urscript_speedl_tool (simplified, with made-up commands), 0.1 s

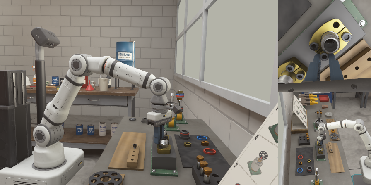R 88 305 852, 0 100 0, -67 0 -74, 15. Base. Camera 397, 0 13 99, 100 -2 0

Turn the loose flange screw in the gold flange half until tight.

speedl(in_tool([0.007, -0.017, -0.010, 0.03, -0.01, 1.70]), a=5)
rq_move(196)
set_base([0.000, 0.000, 0.00])
